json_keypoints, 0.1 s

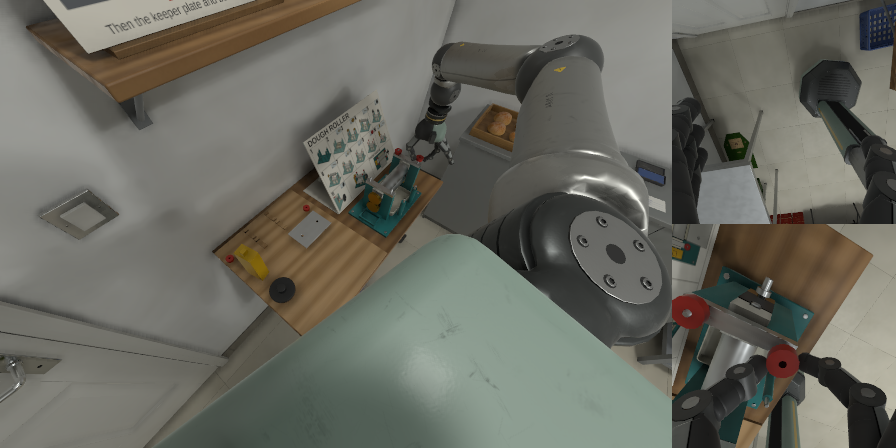R 478 -675 187, 0 0 -100, -69 -73 0, 22, tips 0 -22 145, 23 98 132, 0 18 147, -23 100 130. L 294 468 577, 0 -2 -100, 0 -100 2, 126, tips 0 76 145, 23 -74 147, 0 -74 147, -23 -74 147. Base. Head -36 56. Camera 111 -43 766, 45 -32 -83, -59 -81 0
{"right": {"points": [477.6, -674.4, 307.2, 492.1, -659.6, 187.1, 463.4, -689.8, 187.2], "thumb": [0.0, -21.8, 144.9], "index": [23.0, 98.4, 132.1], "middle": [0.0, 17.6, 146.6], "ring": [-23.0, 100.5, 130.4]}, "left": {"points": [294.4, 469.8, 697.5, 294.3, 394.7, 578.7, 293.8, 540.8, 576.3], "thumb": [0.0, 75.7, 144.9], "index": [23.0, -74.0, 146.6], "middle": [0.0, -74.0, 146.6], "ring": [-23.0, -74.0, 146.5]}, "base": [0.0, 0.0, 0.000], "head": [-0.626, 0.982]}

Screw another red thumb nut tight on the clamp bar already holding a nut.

{"right": {"points": [477.9, -674.8, 300.9, 487.1, -665.6, 180.9, 469.0, -684.6, 180.9], "thumb": [0.0, -16.9, 143.6], "index": [23.0, 98.5, 132.0], "middle": [0.0, 10.4, 144.4], "ring": [-23.0, 100.7, 130.2]}, "left": {"points": [294.3, 469.8, 697.5, 294.3, 394.7, 578.8, 293.8, 540.8, 576.3]}, "base": [0.0, 0.1, 0.000], "head": [-0.623, 0.981]}
